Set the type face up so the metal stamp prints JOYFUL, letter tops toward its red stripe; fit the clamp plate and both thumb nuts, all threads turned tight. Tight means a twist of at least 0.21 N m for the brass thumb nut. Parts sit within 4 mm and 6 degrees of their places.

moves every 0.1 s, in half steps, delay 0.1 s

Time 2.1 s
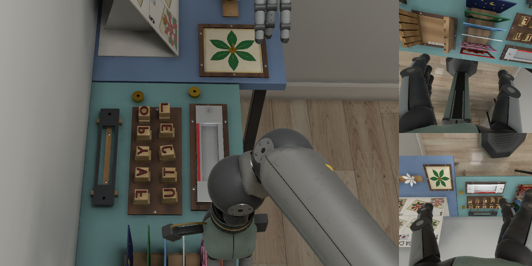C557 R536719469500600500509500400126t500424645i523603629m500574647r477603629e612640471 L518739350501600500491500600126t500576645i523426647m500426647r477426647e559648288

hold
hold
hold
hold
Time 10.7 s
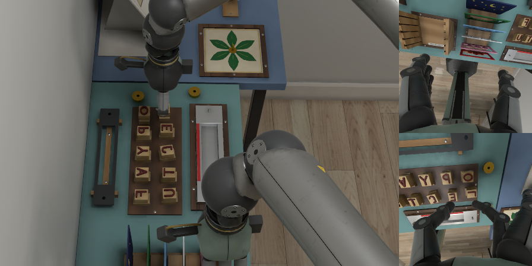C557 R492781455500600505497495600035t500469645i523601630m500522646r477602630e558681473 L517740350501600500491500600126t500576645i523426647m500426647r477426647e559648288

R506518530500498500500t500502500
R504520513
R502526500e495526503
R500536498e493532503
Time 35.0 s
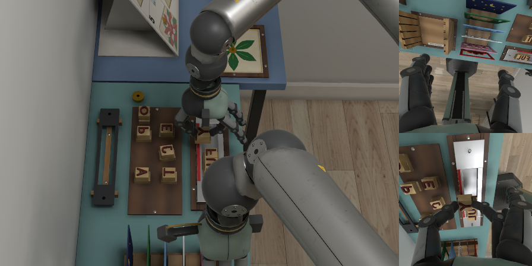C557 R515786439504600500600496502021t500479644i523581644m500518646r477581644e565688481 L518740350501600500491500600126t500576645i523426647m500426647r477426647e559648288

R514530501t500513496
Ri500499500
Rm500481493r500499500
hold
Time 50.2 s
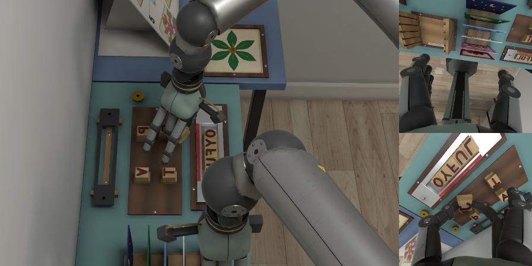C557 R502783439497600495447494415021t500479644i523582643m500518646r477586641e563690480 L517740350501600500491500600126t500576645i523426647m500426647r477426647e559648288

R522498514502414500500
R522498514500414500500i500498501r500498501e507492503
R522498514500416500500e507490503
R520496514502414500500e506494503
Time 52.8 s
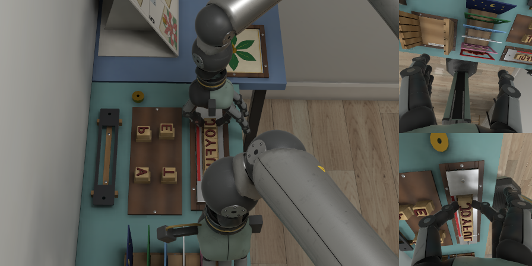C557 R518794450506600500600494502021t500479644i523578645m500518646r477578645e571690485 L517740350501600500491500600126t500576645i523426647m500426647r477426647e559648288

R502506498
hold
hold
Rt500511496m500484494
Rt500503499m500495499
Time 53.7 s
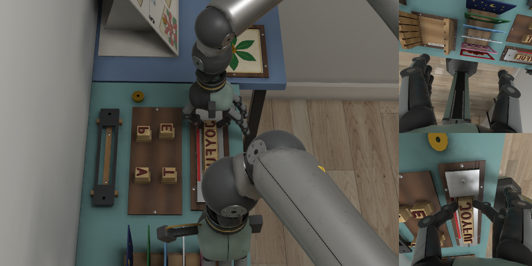C557 R518795450506600500600494502025t500478644i523578645m500520646r477578645e571691485 L517740350501600500491500600126t500576645i523426647m500426647r477426647e559648288

Rt500497500m500503500
Rt500496500m500503500
Rt500497500i500502499m500503500r500502499
Ri500512493m500503500r500512494
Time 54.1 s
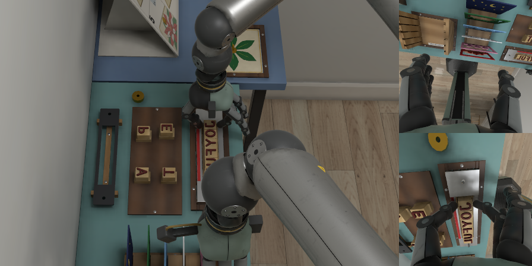C557 R518795450506600500600494502030t500475644i523578645m500522646r477578645e571691485 L517740350501600500491500600126t500576645i523426647m500426647r477426647e559648288

R502494498i500514492r500514492
R502474498i500514492r500514492
R502456498i500514491r500513491
R502450498i500511492m500501501r500511492
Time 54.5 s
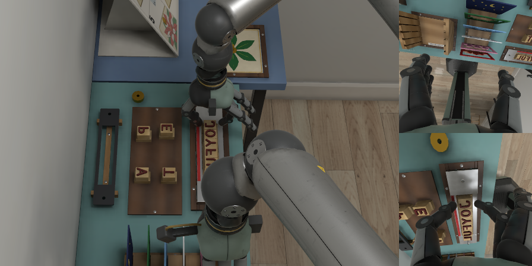C557 R518792450506600500600494502034t500474644i523593637m500525646r477593637e571690485 L517740350501600500491500600126t500576645i523426647m500426647r477426647e559648288

R502456498r500507494
R503474496
Ri500503497
Rr500503497
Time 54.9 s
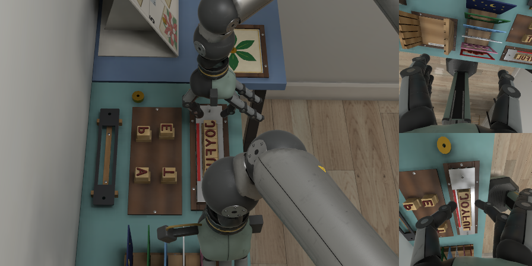C557 R518785450506600500600495502035t500474644i523599632m500526647r477600632e573689486 L517740350501600500491500600126t500576645i523426647m500426647r477426647e559648288

Rr500503497
Rt500499501r500502498
Rt500491503i500499500m500508502r500498501
Rt500475505i500492506m500521503r500492505
Rt500464503i500482511m500537502r500485509
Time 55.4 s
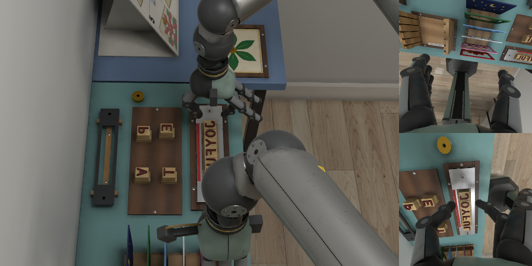C557 R518785450506600500600494502043t500469646i523597634m500530648r477596635e573688486 L517740350501600500491500600126t500576645i523426647m500426647r477426647e559648288

Rt500460498i500480511m500536499r500481510
Rt500473496i500486506m500524497r500487506
Rt500484496m500515496
Rt500492497
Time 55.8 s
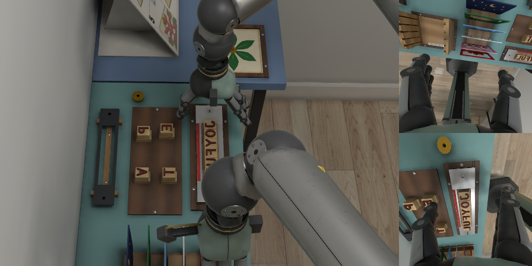C557 R518785450506600500600494502120t500431647i523574648m500568649r477574648e573688486 L517740350501600500491500600126t500576645i523426647m500426647r477426647e559648288

Rt500495498r500501498
R496498497500508500500t500499499i500499500m500499500r500498499
R480498490500536502500t500504500i500495500m500494500r500495500
R463498483500564502500t500508500i500491500m500491500r500492500
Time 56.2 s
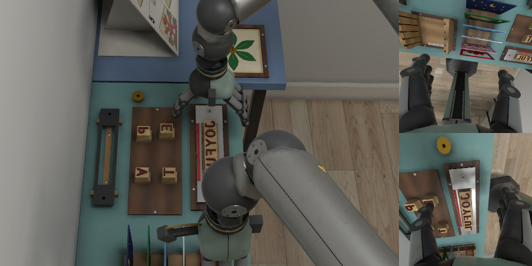C557 R517785450505600499600495496126t500427645i523573647m500572647r477572647e573688486 L517740350501600500491500600126t500576645i523426647m500426647r477426647e559648288

R457498481500578500500t500510500i500490500m500490500r500490500
R459498482500584500500t500509499i500490499m500490499r500490499
R464498485500588502500t500507499i500490499m500490499r500490499
R468496486500588502500t500506500i500491500m500496500r500496500e477500483
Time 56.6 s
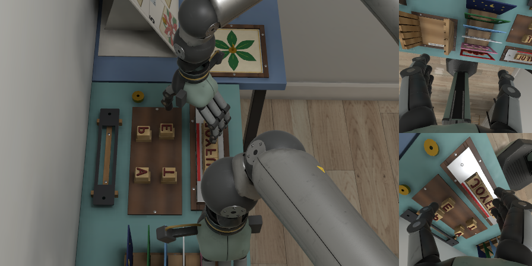C557 R507785446504600497580495441104t500438645i523560647m500559647r477560647e566689482 L517740350501600500491500600126t500576645i523426647m500426647r477426647e559648288

R470496486500584502500t500506500i500496500m500496500r500496500
R470496486500584502500t500501500i500499500m500498500r500498500
R472498486500586500500t500505501i500494500m500492500r500492500
R472498486500586500500t500498499i500498500m500499500r500499500
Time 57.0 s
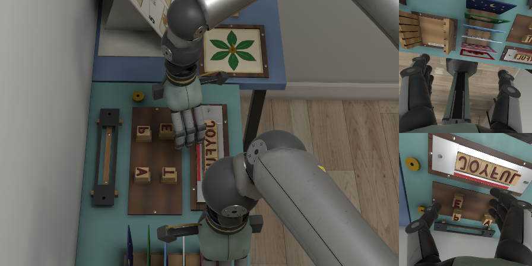C557 R500785444501600496527495404095t500442646i523554647m500554646r477555646e562689479 L517740350501600500491500600126t500576645i523426647m500426647r477426647e559648288

R472498486500586500500t500502499m500499500r500499500e477502481
R472498488500586502500t500504500i500499500m500498500r500498500
R470498486500586502500t500516500i500493500m500492500r500491500
R470498486500586500500t500502500i500501500m500501500r500501500
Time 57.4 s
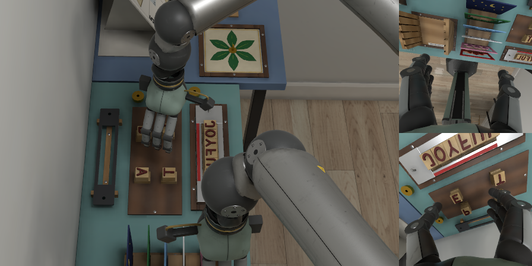C557 R493785441498600496462496407088t500445645i523551647m500551647r477551647e558690475 L517740350501600500491500600126t500576645i523426647m500426647r477426647e559647288

R469498484500586500500r500503500e469498470
R467498483500586500500e468490465
R465496483500586502500e467496463
R459496482500584502500
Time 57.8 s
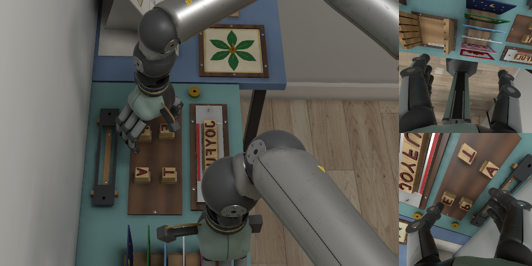C557 R485785438497600498414497450088t500447645i523552647m500552647r477552647e552690470 L517740350501600500491500600126t500576645i523426647m500426647r477426647e559647288

R447498477498574500500e456502444
R440502474500558500500e452496432
R446510475502530502500
R459516482500510502500
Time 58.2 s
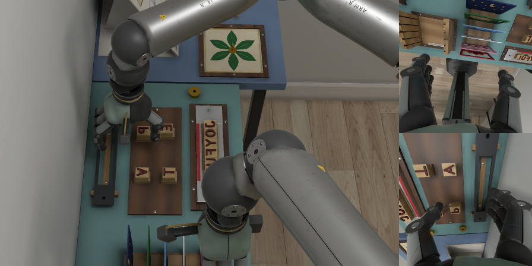C557 R473786433497600500400497497089t500446645i523552647m500552647r477552647e543690459 L517740350501600500491500600126t500576645i523426647m500426647r477426647e559647288

R482510490
hold
R504498501
hold
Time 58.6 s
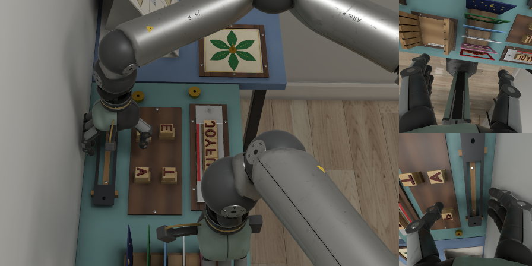C557 R469788432496600500400496499089t500446645i523552647m500552647r477552647e539692453 L517740350501600500491500600126t500576645i523426647m500426647r477426647e559648288

R500500498t500501500i500499500m500499500r500499500
R496508497502498500500
R494516497
R498522498500498498500
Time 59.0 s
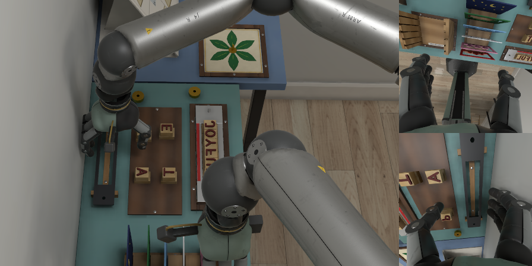C557 R468790432496600500400496498087t500447645i523552647m500552647r477552647e539693452 L517740350501600500491500600126t500576645i523426647m500426647r477426647e559648288

R500526498
R502530498
R502528498
R502520498
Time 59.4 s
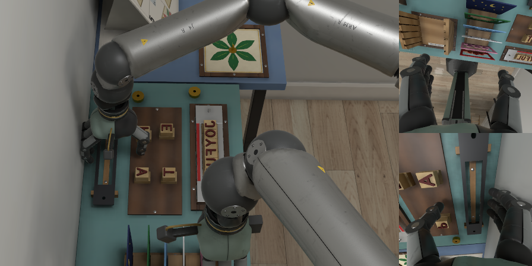C557 R467796432497600500400497497087t500447645i523551647m500552647r477552647e537697450 L517740350501600500491500600126t500576645i523426647m500426647r477426647e559648288

R502512498
hold
hold
Rt500501500i500498500m500498500r500498500
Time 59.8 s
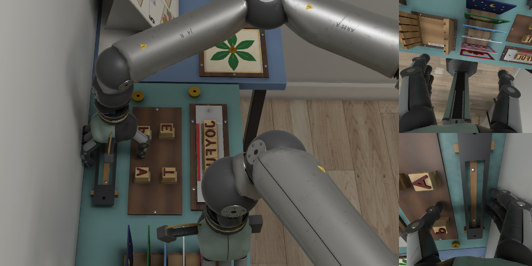C557 R467799432497600500400497497087t500447645i523551647m500552647r477552647e537699449 L517740350501600500491500600126t500576645i523426647m500426647r477426647e559648288

R504498499t500505500i500495500m500494500r500494500
Rt500508500i500491500m500491500r500491500
Rt500511500i500489500m500489500r500489500
Ri500495500m500495500r500495500
Ri500496500m500496500r500496500
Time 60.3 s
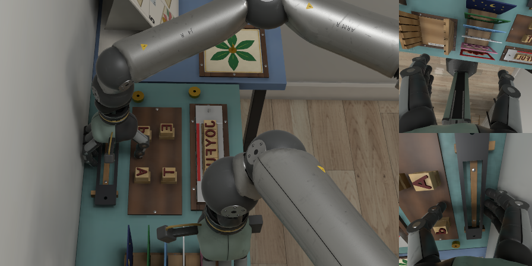C557 R467799432497600500400497497073t500453645i523543647m500543647r477543647e537699450 L517740350501600500491500600126t500576645i523426647m500426647r477426647e559648288

Ri500496500m500496500r500496500
Rt500499500i500498500m500498500r500498500
Rt500503500i500498500m500498500r500498500
Rt500501500i500499500m500499500r500500501
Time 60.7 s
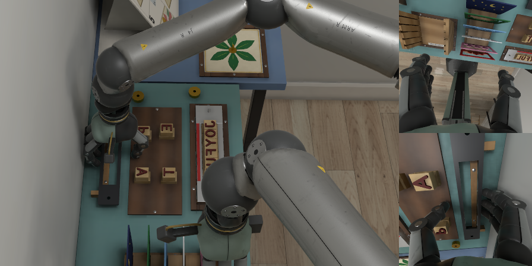C557 R468799432497600500400497497064t500458645i523539647m500539647r477539647e537699450 L517740350501600500491500600126t500576645i523426647m500426647r477426647e559648288

R502498498t500502500i500498500m500498500r500498500
R498500498t500504500i500495500m500495500r500495500
R496500497t500508500i500491500m500491500r500491500
R498500498t500511500i500489500m500489500r500489500
Rt500511500i500495500m500495500r500495500
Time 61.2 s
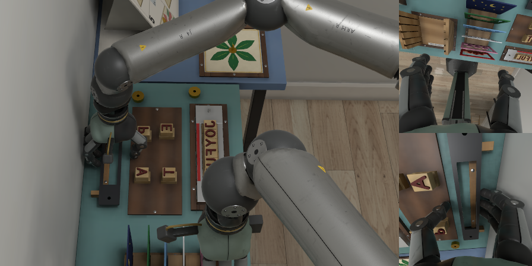C557 R467799432497600500400497497056t500461645i523535647m500535647r477535647e537699449 L517740350501600500491500600126t500576645i523426647m500426647r477426647e559648288

Rt500505500i500495500m500495500r500495500
Rt500506500i500496500m500496500r500496500
Rt500504499i500497499m500498499r500497499
Rt500514496i500494498m500494498r500493498
